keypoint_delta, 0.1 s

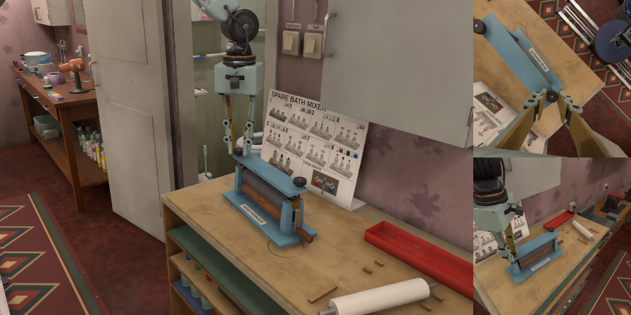R 7 405 1066, 0 100 0, -95 0 30, 31. Base. Camera 591, 0 38 92, 100 0 0

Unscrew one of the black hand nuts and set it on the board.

R500500500472500516528500484 B500500500
